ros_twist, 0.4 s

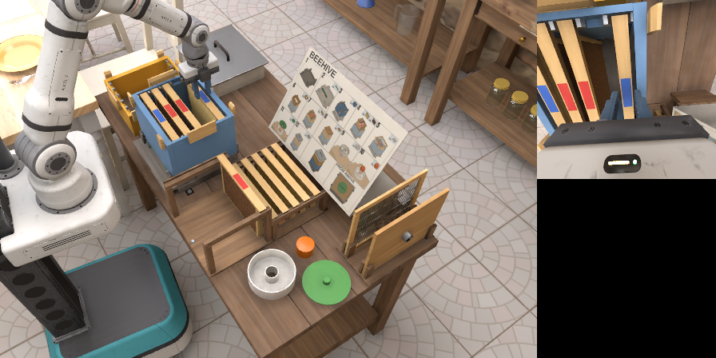R 521 165 241, 1 0 -100, 99 14 1, 28. Base. Camera 226 -966 1288, 25 56 -79, 91 -42 0

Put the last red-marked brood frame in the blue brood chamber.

twist: {linear: {x: 0.000, y: -0.016, z: 0.067}, angular: {x: 0.00, y: 0.00, z: 0.00}}
gripper: {position: 0.028}
cmd_vel: {linear: {x: 0.000, y: 0.000}, angular: {z: 0.000}}
